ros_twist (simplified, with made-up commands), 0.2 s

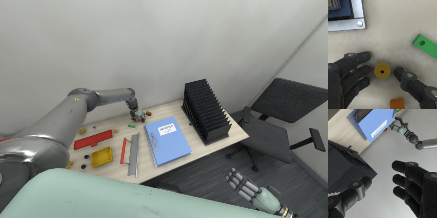R 272 -276 240, 68 69 -26, -41 65 64, 32, tips 0 -26 145, 23 23 147, 0 24 147, -23 24 146. L 612 312 20, 3 -6 -100, -36 93 -6, 35, tips 0 27 145, 23 -26 146, 0 -26 147, -23 -26 146. Base. Head 10 50. Camera 129 12 797, 63 11 -77, 17 -98 0

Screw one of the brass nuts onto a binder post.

right_twist: {linear: {x: 0.000, y: 0.000, z: 0.000}, angular: {x: 0.00, y: 0.00, z: 0.00}}
right_gripper: {position: 0.032}
right_thumb: {thumb_x: 0.000, thumb_y: 0.000, thumb_z: 0.000}
right_index: {index_x: 0.000, index_y: 0.000, index_z: 0.000}
right_middle: {middle_x: 0.000, middle_y: 0.000, middle_z: 0.000}
right_ring: {ring_x: 0.000, ring_y: 0.000, ring_z: 0.000}
left_twist: {linear: {x: 0.000, y: 0.000, z: 0.000}, angular: {x: 0.00, y: 0.00, z: 0.00}}
left_gripper: {position: 0.026}
left_thumb: {thumb_x: 0.000, thumb_y: -0.027, thumb_z: 0.002}
left_index: {index_x: 0.000, index_y: 0.022, index_z: 0.002}
left_middle: {middle_x: 0.000, middle_y: 0.027, middle_z: 0.000}
left_ring: {ring_x: 0.000, ring_y: 0.021, ring_z: 0.002}
cmd_vel: {linear: {x: 0.000, y: 0.000}, angular: {z: 0.00}}
head: {pan: 0.00, tilt: 0.00}
